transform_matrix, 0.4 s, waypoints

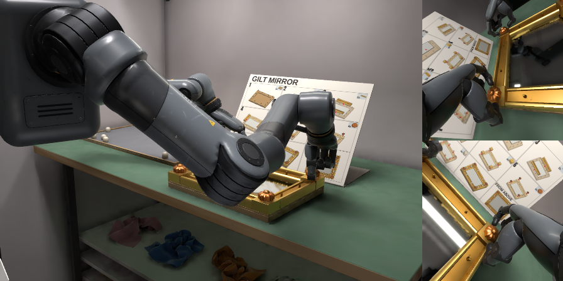R 657 -172 47, 0 0 -100, 88 48 0, 25, tips 17 18 108, 27 75 109, 6 44 74, -13 40 66. L 589 105 51, 0 0 -100, -72 69 0, 26, tips 17 -17 108, 27 -75 109, 6 -44 74, -13 -40 66. Base. Camera -112 -860 393, 53 81 -25, 84 -55 1
right matrix: -0.483 0.876 0.000 0.657 0.876 0.483 0.002 -0.172 0.002 0.001 -1.000 0.047; gripper: 0.025; thumb: 0.017 0.018 0.108; index: 0.027 0.075 0.109; middle: 0.006 0.044 0.074; ring: -0.013 0.040 0.066
left matrix: -0.692 -0.722 -0.003 0.589 -0.722 0.692 0.000 0.105 0.002 0.003 -1.000 0.051; gripper: 0.026; thumb: 0.017 -0.017 0.108; index: 0.027 -0.075 0.109; middle: 0.006 -0.044 0.074; ring: -0.013 -0.040 0.066
base: 0.000 0.000 0.000

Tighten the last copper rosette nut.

right matrix: -0.970 0.242 -0.005 0.660 0.242 0.970 0.012 -0.169 0.008 0.010 -1.000 0.047; thumb: 0.017 0.017 0.107; index: 0.026 0.075 0.109; middle: 0.006 0.044 0.075
left matrix: 0.060 -0.998 0.004 0.586 -0.998 -0.060 0.001 0.106 0.000 -0.004 -1.000 0.049; thumb: 0.017 -0.017 0.107; index: 0.026 -0.075 0.109; middle: 0.006 -0.044 0.075
